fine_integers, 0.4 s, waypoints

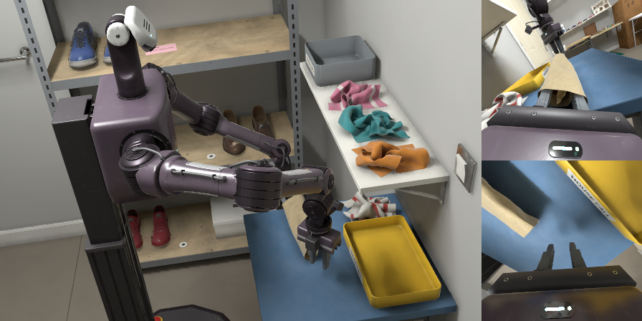R 487 -213 66, 0 0 -100, 71 -71 0, 30. L 476 75 31, 8 -100 0, -85 -7 -52, 35. Base. Camera 240 -1318 1207, 4 82 -57, 99 -12 -9
48738,-21319,6606,28970,12049,39,3028,47604,7499,3112,9712,-15824,16562,3532,0,0,0

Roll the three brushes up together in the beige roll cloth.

48736,-21286,6642,28972,12047,40,3028,47629,7491,2390,11328,-13785,14664,3254,-2,-56,-3
